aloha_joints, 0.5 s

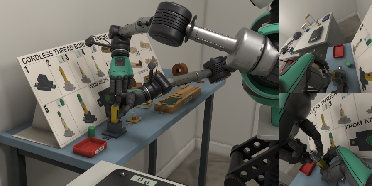R joints 56 28 -71 101 -159 29 -70, 524 132 64, 2 90 -43, 100 -3 -1, 14, tips 16 32 124, 24 62 125, 6 61 125, -10 43 56, -22 42 51. L joints 117 13 -119 72 105 -110 162, 523 136 123, 0 0 -100, 37 -93 0, 21, tips 15 -28 124, 23 -65 125, 6 -64 125, -10 -43 56, -22 -41 51. Torso joints 241. Camera 92 1262 530, 28 -91 -31, -95 -31 3
[2.039, 0.234, -2.069, 1.265, 1.832, -1.919, 2.830, 0.22, 0.015, -0.028, 0.124, 0.023, -0.065, 0.125, 0.006, -0.064, 0.125, -0.010, -0.043, 0.056, -0.022, -0.041, 0.051, 0.973, 0.494, -1.240, 1.756, -2.780, 0.502, -1.216, 0.15, 0.016, 0.032, 0.124, 0.024, 0.062, 0.125, 0.006, 0.061, 0.125, -0.010, 0.043, 0.056, -0.022, 0.042, 0.051, 0.241]

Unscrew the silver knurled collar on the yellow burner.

[2.209, 0.464, -2.122, 1.797, 1.415, -1.553, 2.188, 0.32, 0.015, -0.024, 0.124, 0.023, -0.068, 0.125, 0.006, -0.070, 0.125, -0.010, -0.043, 0.057, -0.021, -0.041, 0.051, 0.977, 0.495, -1.240, 1.761, -2.778, 0.507, -1.218, 0.00, 0.015, 0.058, 0.114, 0.021, 0.048, 0.120, 0.005, 0.047, 0.119, -0.010, 0.044, 0.055, -0.022, 0.042, 0.051, 0.239]
